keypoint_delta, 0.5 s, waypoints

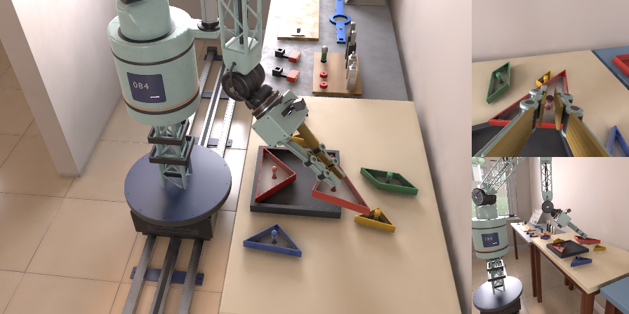R 217 885 843, 66 62 -41, -52 -1 -85, 14. Camera 1015, -3 69 72, 100 4 0

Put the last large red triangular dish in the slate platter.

R443501528511498603549498620
